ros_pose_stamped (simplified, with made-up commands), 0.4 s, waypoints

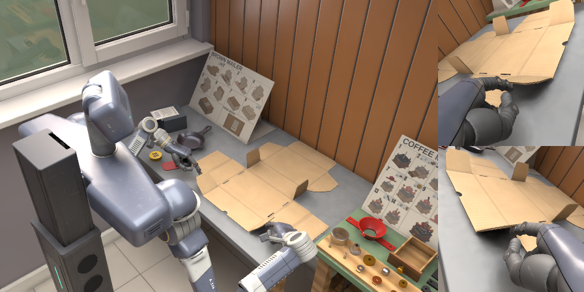R 414 -291 32, -4 31 -95, 76 63 17, 0, tips 33 78 95, 33 116 119, 5 40 64, -10 38 59, -22 38 55. L 453 182 31, -9 -31 -95, -65 74 -18, 0, tips 33 -78 94, 32 -112 120, 5 -40 64, -10 -38 59, -22 -38 55. Base. Camera -393 -818 1175, 57 55 -61, 70 -72 1
right_pose: {position: {x: 0.4143, y: -0.2906, z: 0.0318}, orientation: {x: -0.411, y: -0.898, z: -0.135, w: 0.085}}
right_gripper: {position: 0.0000}
right_thumb: {thumb_x: 0.0327, thumb_y: 0.0783, thumb_z: 0.0947}
right_index: {index_x: 0.0329, index_y: 0.1158, index_z: 0.1189}
right_middle: {middle_x: 0.0054, middle_y: 0.0399, middle_z: 0.0641}
right_ring: {ring_x: -0.0100, ring_y: 0.0380, ring_z: 0.0588}
right_little: {little_x: -0.0221, little_y: 0.0376, little_z: 0.0546}
left_pose: {position: {x: 0.4529, y: 0.1825, z: 0.0311}, orientation: {x: 0.335, y: -0.928, z: 0.130, w: 0.097}}
left_gripper: {position: 0.0000}
left_thumb: {thumb_x: 0.0327, thumb_y: -0.0783, thumb_z: 0.0944}
left_index: {index_x: 0.0324, index_y: -0.1122, index_z: 0.1203}
left_middle: {middle_x: 0.0053, middle_y: -0.0402, middle_z: 0.0638}
left_ring: {ring_x: -0.0101, ring_y: -0.0378, ring_z: 0.0586}
left_little: {little_x: -0.0220, little_y: -0.0377, little_z: 0.0548}
base: {forward: 0.0000, left: 0.0000, turn_left: 0.000}

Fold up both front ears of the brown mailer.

right_pose: {position: {x: 0.4167, y: -0.2567, z: 0.0577}, orientation: {x: -0.413, y: -0.906, z: -0.068, w: 0.059}}
right_thumb: {thumb_x: 0.0327, thumb_y: 0.0787, thumb_z: 0.0952}
right_index: {index_x: 0.0333, index_y: 0.1187, index_z: 0.1168}
right_middle: {middle_x: 0.0055, middle_y: 0.0399, middle_z: 0.0640}
right_ring: {ring_x: -0.0100, ring_y: 0.0379, ring_z: 0.0590}
right_little: {little_x: -0.0219, little_y: 0.0377, little_z: 0.0546}
left_pose: {position: {x: 0.4502, y: 0.1486, z: 0.0584}, orientation: {x: 0.341, y: -0.936, z: 0.062, w: 0.066}}
left_thumb: {thumb_x: 0.0329, thumb_y: -0.0781, thumb_z: 0.0950}
left_index: {index_x: 0.0330, index_y: -0.1174, index_z: 0.1178}
left_middle: {middle_x: 0.0054, middle_y: -0.0402, middle_z: 0.0637}
left_ring: {ring_x: -0.0102, ring_y: -0.0381, ring_z: 0.0584}
left_little: {little_x: -0.0215, little_y: -0.0375, little_z: 0.0554}
base: {forward: -0.0001, left: 0.0000, turn_left: 0.000}
